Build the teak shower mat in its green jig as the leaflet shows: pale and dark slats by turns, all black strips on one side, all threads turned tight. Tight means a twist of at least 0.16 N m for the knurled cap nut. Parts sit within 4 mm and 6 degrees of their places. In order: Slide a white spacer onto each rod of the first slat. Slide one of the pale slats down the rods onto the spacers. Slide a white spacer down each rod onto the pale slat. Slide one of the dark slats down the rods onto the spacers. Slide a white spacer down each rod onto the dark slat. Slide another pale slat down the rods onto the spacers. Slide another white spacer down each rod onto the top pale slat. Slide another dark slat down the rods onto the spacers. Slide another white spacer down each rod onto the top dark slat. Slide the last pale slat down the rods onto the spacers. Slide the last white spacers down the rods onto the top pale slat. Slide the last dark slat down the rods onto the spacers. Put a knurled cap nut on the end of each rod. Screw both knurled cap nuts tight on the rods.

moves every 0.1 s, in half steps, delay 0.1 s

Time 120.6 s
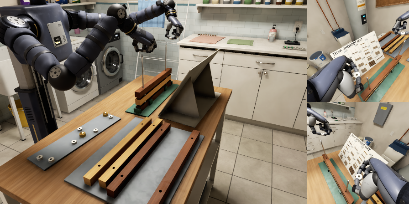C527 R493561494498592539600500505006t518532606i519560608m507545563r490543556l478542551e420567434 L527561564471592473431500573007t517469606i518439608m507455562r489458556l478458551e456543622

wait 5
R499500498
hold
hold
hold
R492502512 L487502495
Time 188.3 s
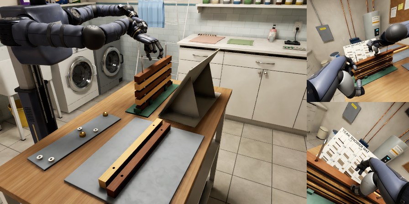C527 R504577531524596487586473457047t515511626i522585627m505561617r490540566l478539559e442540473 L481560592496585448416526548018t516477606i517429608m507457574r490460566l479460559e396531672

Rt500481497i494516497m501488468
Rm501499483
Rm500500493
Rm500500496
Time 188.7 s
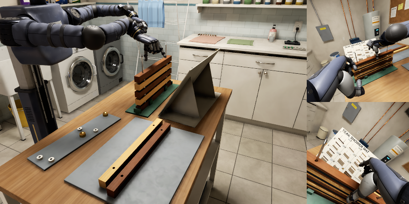C527 R504577532524596487586473457071t515488623i515604624m506544578r490540566l478539559e442540473 L481560592496585448416526548018t516477606i517429608m507457574r490460566l479460559e396531672

hold
hold
hold
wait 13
R487502505503496503500t500513501i500492501
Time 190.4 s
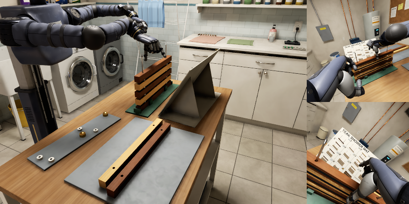C527 R504577531524596487586473457071t515488623i515604624m506544574r490540566l478539559e442540473 L481560592496585448416526548018t516477606i517429608m507457574r490460566l479460559e396531672

R470506512508490503500t500517500i500488501
R449512523511480506500t500515497i500489500
R430514531515468509500t500510492
R430506529517458510500t501512484i500492488e490514448
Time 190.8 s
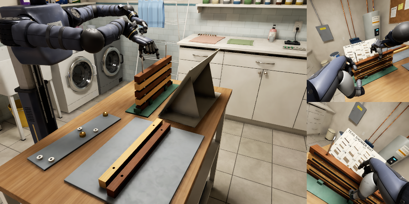C527 R494579537521598499593480469045t515507621i515590625m506544574r490540566l478539559e441544467 L481560593496585448416526548018t516477606i517429608m507457574r490460566l479460559e396531672

R436498524516454513500t501510486i501488482
R447498519515452515500t501511490i501490484
R457506516515450515500t500508497i501491493
R467520514515456515500i500497498
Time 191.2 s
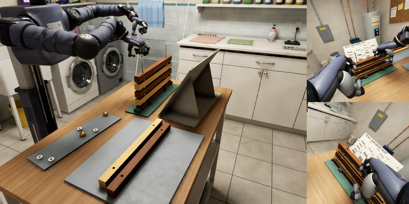C527 R481579542508598515600491503024t517520606i516576608m506544574r490540566l478539559e438547455 L481560592496585448416526548018t516477606i517429608m507457574r490460566l479460559e396531672

R477534514513464516500i501495500
R487530510510474513500t500502499i501496498m500500499r500500499
R493520505506486508500t500499500i500497500m500499500r500501500
R495510504503494503500t500501499i500496499m500500499r500500499
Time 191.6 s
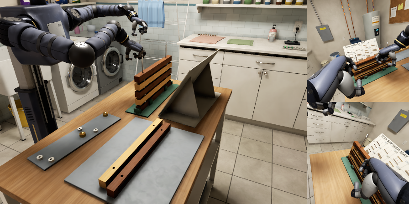C527 R477585545495597523597500522019t516523606i517570607m506544574r490540566l478539559e435552450 L481560592496585448416526548018t517477606i517429608m507457574r490460566l479460559e396531672

R498504501t501509498i502489497m500500497r500500497l501501498
Rt500502500i500498500m501500500r501500500l501500500e500490496
Rt500498501i499504502m500500501r500500501l500500501
Rm500500502
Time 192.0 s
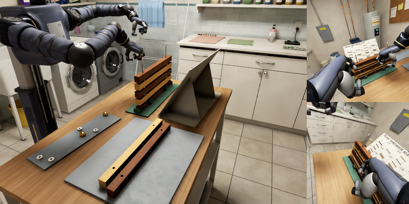C527 R477586545495597523597499523014t517526606i517567607m507543573r490540565l479539559e435551450 L481560592496585448416526548018t516477606i517429608m507457574r490460566l479460559e396531672

Re499510503
Ri500501500e494540511
Re488570522
R500500500e482582531
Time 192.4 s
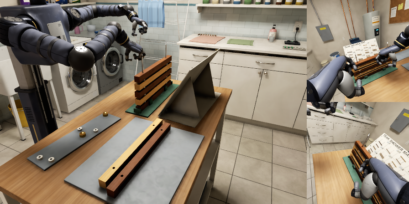C527 R477586545495597523597500523018t517524606i517570608m506544574r490540566l478539560e434560452 L481560592496585448416526548018t517477606i517429608m507457574r490460566l479460559e396531672

Re479582539
Re477578544
Re473574550
Re471568555
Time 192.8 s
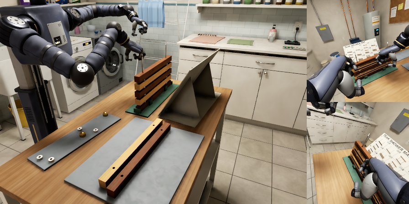C527 R477586545495597523597500523018t517523606i517570608m506544574r490540566l478539560e428577462 L481560592496585448416526548018t517477606i517429608m507457574r490460566l479460559e396531672

Re469562560
Re467558568
Re474540554
hold
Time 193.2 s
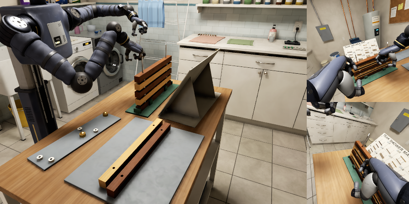C527 R477586545494597524597500523018t517523606i517570608m506544574r490540566l478539560e422589474 L481560593496585448416525548018t516477606i517429608m507457574r490460566l479460559e396531672

hold
hold
R493504483e499498477 L497504486
R486508467500498500500e498494447 L492512469
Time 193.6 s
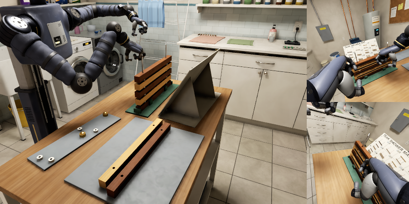C527 R476586544495597523597500523018t517523606i517570608m506544574r490540566l478539560e421589473 L480560592496585448416526548018t516477606i517429608m507457574r490460566l479460559e396531672

R476512443503498501500e491490411 L485522443503502501500
R467518419503498501500e473494392 L481530421505506502500
R461522406503496503500e452508399 L478536410505506502500
R459522405503496503500e437514409 L477538408503504503500
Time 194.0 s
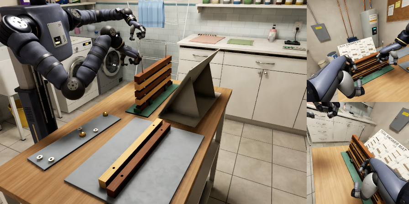C527 R470590528494597525597500525018t517523606i517570608m506544574r490540566l478539560e415589452 L476567576493587451417523551019t516477606i517429608m507457574r490460566l479460559e405542670

R459522406503496501500 L475538408503504503500
R459522406503496501500 L476536410505504502500
R459524405503496503500 L477538408505506502500
R459524405 L477538408503506503500
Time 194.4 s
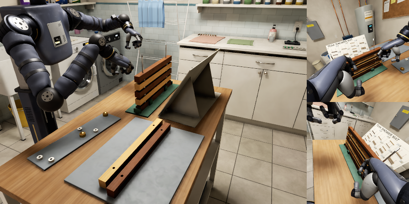C527 R460595507492596527596500528018t517523606i517570608m506544574r490540566l478539560e398591433 L471576556489588454419519555019t517477606i517429608m507457574r490460566l479460559e419558660

R461522406503496501500 L477538408503504503500
R461522406503496501500 L475538408504504500500
R459522406503498501500 L475538408504506500500
R459522406503496501500 L475538408505506502500
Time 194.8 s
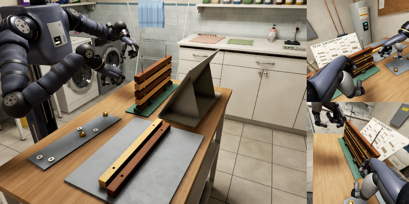C527 R451600486491596528596500530018t517523606i517570608m506544574r490540566l478539560e375585417 L466584535486589457421516559019t516477606i517429608m507457574r490460566l479460559e431572644

R459524405503496503500 L476538410503504503500e542542418
R461524404503498503500 L478538410503504503500
R459524406503498501500e411422461 L478538410505504502500
R459522406503496501500e421418470 L475538408505504502500
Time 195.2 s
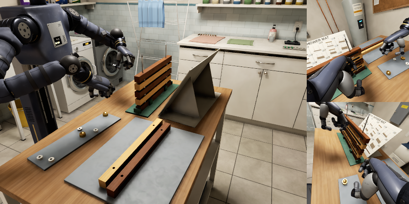C527 R442605465490595530595500532018t517523606i517570608m506544574r490540566l478539560e354569406 L461593515482590461423512562019t516477606i517429608m507457574r490460566l479460559e439581625

R461522406e428446488 L475538408503506503500
R461522406503496501500e434494512 L476538410503506501500
R458524407e438520523 L476538410504504500500
R457526405502496504500 L476538410505504502500
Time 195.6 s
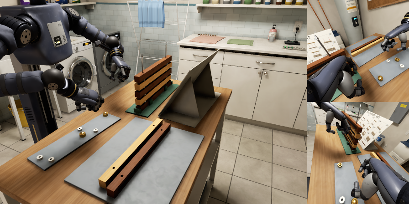C527 R433610444489594532594499534018t517523606i517570608m506544574r490540566l478539560e338565407 L455602495479591464425508566019t516477606i517429608m507457574r490460566l479460559e442587605

R457526405502496504500 L477538408503504503500
R459524406503496503500 L477538408503504501500
R458526407 L476538410503504501500
R458526407502496504500 L476538410503504503500
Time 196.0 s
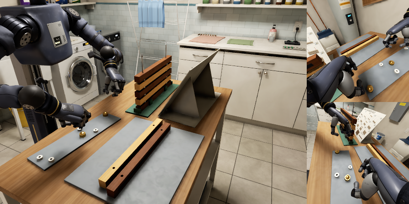C527 R424615423488593534593499536018t517523606i517570608m506544574r490540566l478539560e332569411 L450610475476592468428505569019t516477606i517429608m507457574r490460566l479460559e441590585

R458526407503496503500 L476538410503506503500e491492415
R460524408503496503500 L476538410503506503500e504470420
R464522417 L481534421503504501500e512456430
R469516430501498502500 L486526434503502501500e512456441
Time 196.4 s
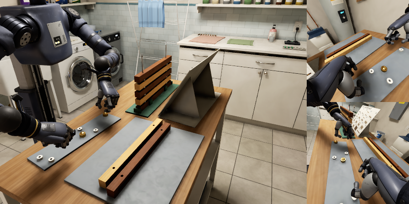C527 R415620403486592535592500539018t517523606i517570608m506544574r490540566l478539560e332569411 L444619455473592472431501572019t516477606i517429608m507457574r490460566l479460559e441584567

R478512453501498502500 L491518456e506468456
R487506473 L495510476e503480475
R495502489 L498504490e505486491
Le510486498
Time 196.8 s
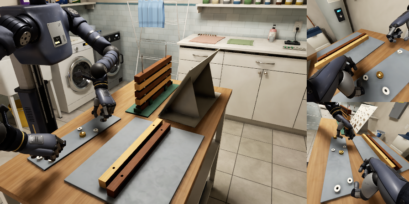C527 R412622395485592536592500539018t517523606i517570608m506544574r490540566l478539560e334568409 L443622448472592473431500572019t516477606i517429608m507457574r490460566l479460559e442579560

R500500500 L501498502500502500500
Le509488501
L500500500
hold
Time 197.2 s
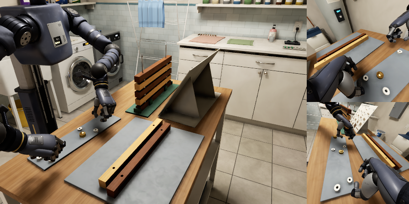C527 R412622395485592536592500539018t517523606i517570608m506544574r490540566l478539560e334568409 L443622448472592473431500573019t516477606i517429608m507457574r490460566l479460559e444576560

hold
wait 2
R498508505 L497508497
R495518513 L491518493
R491530519 L484532487
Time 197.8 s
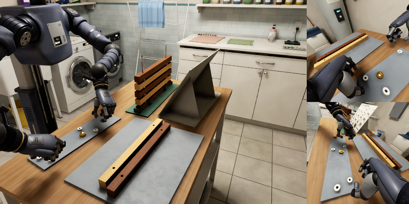C527 R412623396485592536592500539018t517523606i517570608m506544574r490540566l478539560e334569410 L442623448472592473431500573019t516477606i517429608m507457574r490460566l479460559e443577559

R489540522 L482540483
R491542519 L486540486
R495536515502498499500e499510507 L490536491498500501500
R499528507 L496528495
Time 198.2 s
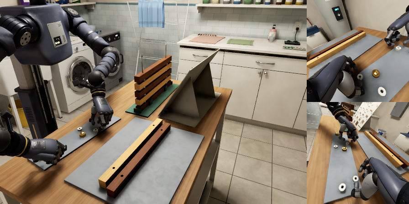C527 R410631400484592536592500540018t517523606i517570608m506544574r490540566l478539560e332573413 L439631445472592473431500573019t516477606i517429608m507457574r490460566l479460559e438581556

R499518503 L499518498
L500508500
hold
R500500500
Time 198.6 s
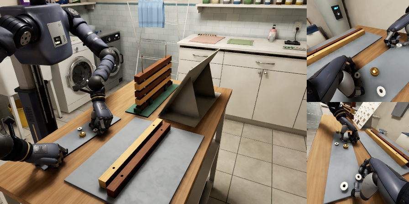C527 R409635401484592536592500540018t517523606i517570608m506544574r490540566l478539560e333574413 L439635444471592473431500573018t516477606i517429608m507457574r490460566l479460559e437582556

hold
Rt501504500i501496500 Lt501496500i500504500
Rt501505500i501495500 Lt501495500i500505500
Ri500495500 Li501505500
Ri500495500 Li500505500
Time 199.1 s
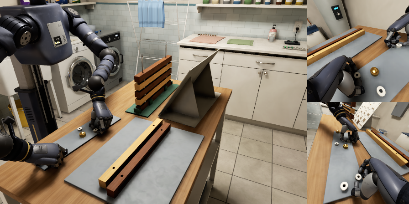C527 R410635401484592536592500540013t518527606i518566608m506544574r490540566l478539560e333574413 L439635444471592473431500573013t517473606i517433608m507457574r490460566l479460559e437582556

Ri501495500 Lt500499500i501505500
Rt500502500i501495500 Lt500498500i501505500
Rt500503500i501495500 Lt500497500i501505500
Rt500504500i500495500 Lt500496500i500505500
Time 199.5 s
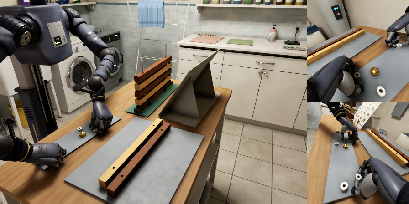C527 R410635401484592536592500540008t518529606i518561608m506543574r490540566l478539560e333574413 L439635444471592473431500573008t517471606i518439608m507457574r490460566l479460559e437582556

Rt500501499i500498498 Lt500499499i500502498
Rt500504497i501495496m500500497r500500497l501501498 Lt501496498i501505497m500500498r500500497l500500498
Rt500507496i501493495 L500498500t501493496i502507495m500500497
R500488500m500500497r500500497l501501497 L500484500i501507496m500500497r500500497l501500497
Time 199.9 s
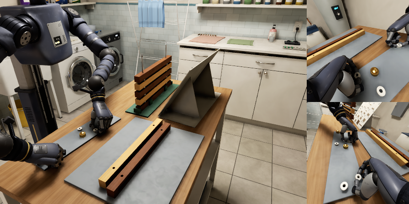C527 R410635401484592536592500540006t518531606i518560608m506544572r490540564l479539559e333574413 L439635444471592473431500573006t518469606i518440608m507457573r490460564l478460558e437582556

R501474502t500507497i501491496m500500497r500500497 L499466503t500493497i501509496m500500497r500500497e516482502
R502458506498502501500i502491496m500500497l500500498 L503446512m500500497r500500497l501499498
R509446511m500500497r500500497l500500498 L505432524m500500497r500500497l500499498
R528446527500506500500 L508426546500498500500
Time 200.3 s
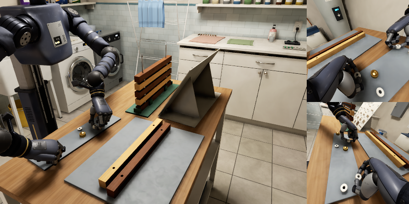C527 R410628401485592536592500539006t518531606i518561608m506544569r490540561l479540556e331571412 L439626446472592473431500573006t518469607i518439608m507457569r490460561l479460555e442578559

R545454542502510499500m500500497r500501497l500501498 L510428567m500500497r500499497l500500498e543476562
R554462553500512500500 L514430581501498502500e549464571
R560466557500512500500m500500497r500501498l500501498 L514432583501496502500m500500497r500499498l500499498e543462573
R561468559500512500500 L514432583
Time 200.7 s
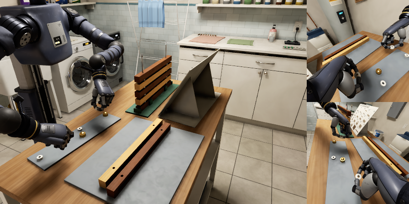C527 R421618411487592537595500533005t518532606i519561608m506544565r490541558l478541553e332569411 L441610461472592472430501571006t518469607i518440608m507457565r490459558l479459553e451572574

R561468559500514500500e524482484 L514432583503498501500m500499498r500499498l500499498
R561468559502514499500m500501498r500501499l500501498e527478480 L517432584503498501500
R559466560501512497500e530474479 L523434583
R556464563499510498500e535472479 L532438582500500500500m500499499r499499499
